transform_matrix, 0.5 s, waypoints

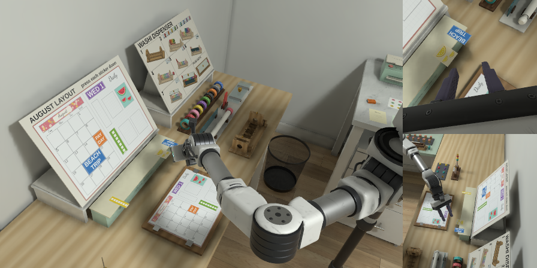R 772 -202 94, 32 -56 -77, -87 -49 -1, 44. Camera 645 632 908, 6 -76 -65, -99 -14 7
matrix: 0.369 -0.874 0.317 0.772 -0.671 -0.486 -0.560 -0.202 0.643 -0.006 -0.766 0.094; gripper: 0.044

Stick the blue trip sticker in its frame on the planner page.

matrix: 0.671 -0.465 0.578 0.796 -0.355 -0.885 -0.301 -0.262 0.651 -0.003 -0.759 0.098
